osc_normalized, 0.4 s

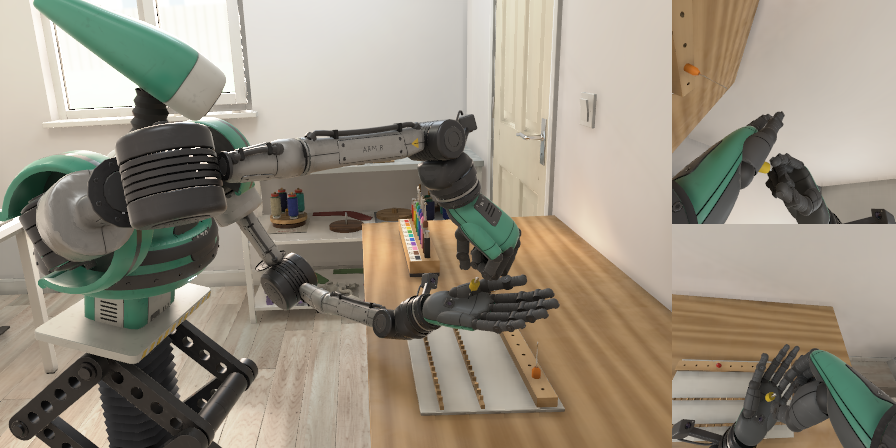R 598 -48 211, -23 43 -87, 94 -15 -32, 12, tips 15 28 124, 15 66 126, 6 44 74, -10 40 66, -22 39 60. L 607 -45 218, 22 -39 89, -94 16 31, 30, tips 55 -104 74, 27 -144 96, 5 -153 102, -18 -144 98, -40 -122 85. Base. Camera 603 -880 522, -24 93 -28, 97 24 -5

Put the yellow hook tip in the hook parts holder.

[-0.011, 0.026, -0.051, 0.000, 0.000, 0.000, 0.75, 0.000, 0.000, 0.000, 0.000, 0.000, 0.000, 0.000, 0.000, 0.000, 0.000, 0.000, 0.000, 0.000, 0.000, 0.000, 0.000, 0.000, 0.000, 0.000, 0.000, 0.000, 0.39, 0.000, 0.000, 0.000, 0.000, 0.000, 0.000, 0.000, 0.000, 0.000, 0.000, 0.000, 0.000, 0.000, 0.000, 0.000, 0.000, 0.000, 0.000]
